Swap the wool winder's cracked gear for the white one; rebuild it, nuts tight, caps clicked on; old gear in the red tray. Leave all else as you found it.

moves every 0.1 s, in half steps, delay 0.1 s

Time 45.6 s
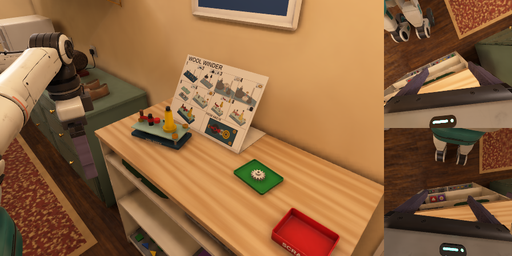C533 R431603371500600500454500589128e434548297 L386630452500600500454500589128e312571453

hold
R500496500 L500496500
R500488500e500488500 L500488500e500488500
R500476500e500474500 L500476500e500474500
R500466500e500462500 L500466500e500464500
R500456500e500458500 L500456500e500458500
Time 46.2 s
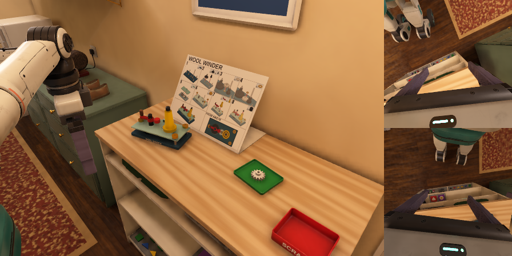C533 R431598371500600500454500589128e433543297 L386625452500600500454500589128e312566453

R500448500e498456502 L500448500e500454498
R500450500e498458502 L500450500e500454498
R498456500e500460500 L500456500e500458498
R500462500e500460500 L500462500e500462500
R500462500e500460500 L500462500e500462500
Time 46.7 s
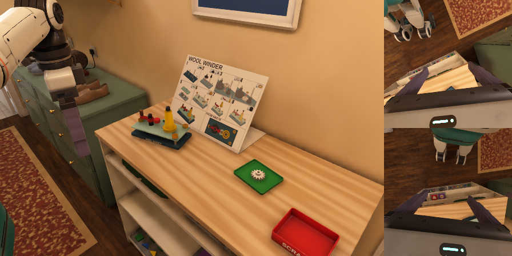C533 R431585371500600500454500589128e433532297 L386612452500600500454500589128e312554453

R500460500e500460500 L500460500e500460500
R500462500e502460500 L500460500e500460500
R500462500e502460500 L500460500e500460500
R500460500e500460500 L500462500e500460500
R500458500e500460500 L500460500e500460500
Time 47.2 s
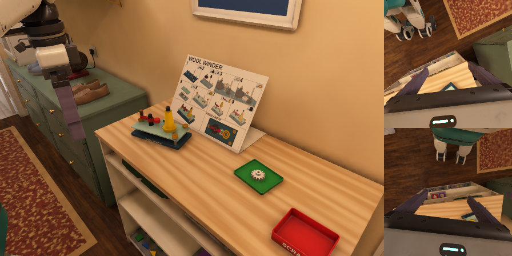C533 R431575371500600500454500589128e433523297 L386602452500600500454500589128e312546453

R500460500e500460500 L500460500e500460500
R500462500e500460500 L500460500e500460500
R500462500e500460500 L500462500e500460500
R500460500e500460500 L500462500e500460500
R500462500e500460500 L500462500e500462500
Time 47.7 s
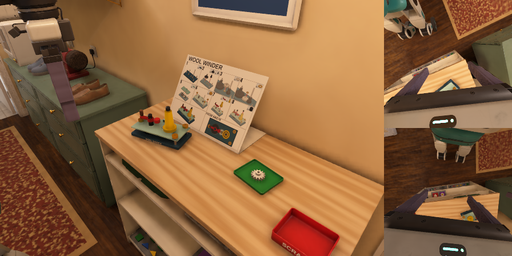C533 R431564371500600500454500589128e433512297 L386592452500600500454500589128e312534453

R500468500e502462498 L500468500e500464502
R500478500e502468498 L500478500e499472504
Le500486502
hold
hold
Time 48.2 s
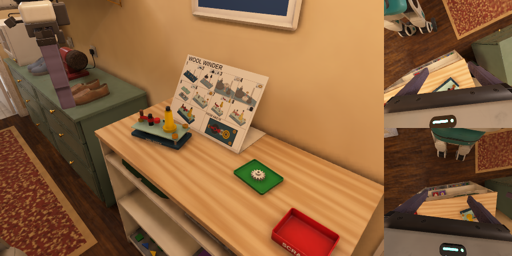C533 R431558371500600500454500589128e434503296 L386586452500600500454500589128e312526454

hold
hold
hold
B503500506
B510500517
B518500531
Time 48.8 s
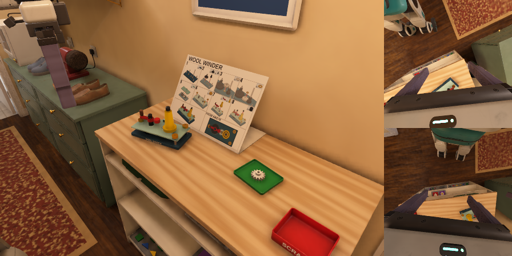C533 R431558373500600500452500588128e436503299 L385585453500600500452500588128e310526453

L501502504 B524501543
R501500504 B530502554
L498500502 B535502563
L498500502 B539502569
B541503573
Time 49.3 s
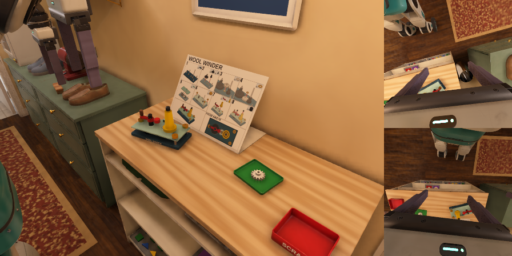C533 R435558399500600500435500576128e454503328 L372586468500600500435500576128e299527452

B541503575
R498500502 L498500500 B540503574
B539503570
B536502564
B531501556
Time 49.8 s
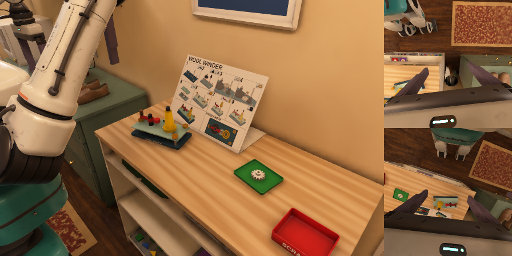C533 R430558433500600500417500555128e468503369 L351586482500600500417500555128e285527447

B525501546
L500498498 B519501534
B512501522
R502500498 L502500500
hold
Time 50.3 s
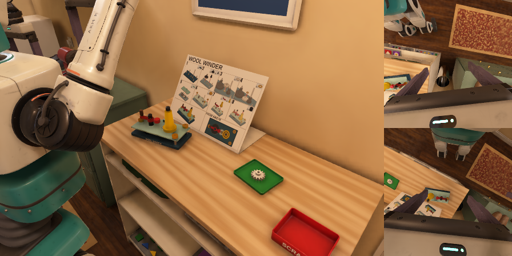C533 R425558446500600500411500546128e470503387 L341586486500600500411500545128e280527444

hold
hold
hold
R509508506500508500500
R521516508500520500500
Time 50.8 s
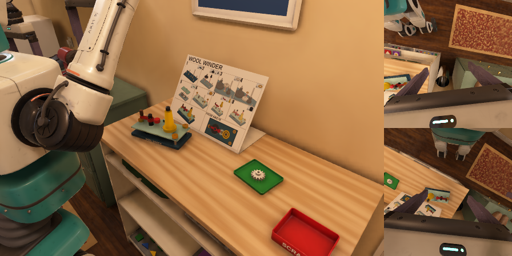C533 R426558446500600500411500546128e471503387 L342586486500600500411500546128e280527444

R538530516500538500500
R555544525500554500460
R566554531500566500460e521510497
R569558534500572500460e518510499
R572560532500572500500e518512501
